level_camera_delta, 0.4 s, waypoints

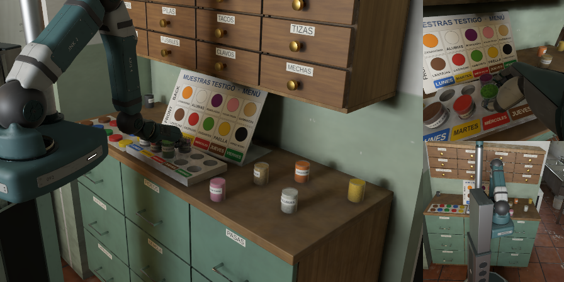R -144 573 1378, -11 71 70, 99 1 14, 38, tips 15 21 124, 22 73 125, 5 73 125. Base. Camera 1500, 0 38 92, 100 0 0

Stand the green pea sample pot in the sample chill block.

R500517500500500500487t500503500i499498500m500500500 B500500500
